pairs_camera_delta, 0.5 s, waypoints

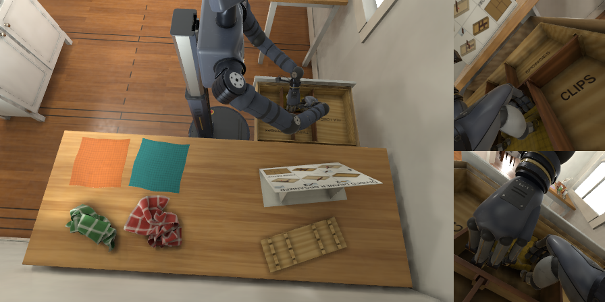R 481 -277 1324, -10 25 96, 5 -97 25, 24, tips 15 28 125, 21 67 126, 4 67 126, -13 67 121, -27 69 109. L 388 -281 1325, 7 29 95, 5 -96 29, 25, tips 15 -27 124, 21 -66 126, 4 -67 125, -13 -67 121, -27 -69 109. Base. Camera 1202, 1 -30 -95

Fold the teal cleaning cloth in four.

R: position x=+1 y=-13 z=-34 grip=-1 thumb thumb_x=+0 thumb_y=+0 thumb_z=+0 index index_x=+0 index_y=+0 index_z=+0 middle middle_x=+0 middle_y=+0 middle_z=+0 ring ring_x=+0 ring_y=+0 ring_z=+0 little little_x=+0 little_y=+1 little_z=+0 | L: position x=+1 y=-14 z=-33 grip=-1 thumb thumb_x=+0 thumb_y=+0 thumb_z=+0 index index_x=+0 index_y=-1 index_z=+0 middle middle_x=+0 middle_y=+0 middle_z=-1 ring ring_x=+0 ring_y=+0 ring_z=+0 little little_x=+0 little_y=-1 little_z=+0 | base forward=+0 left=+0 turn_left=+0.0
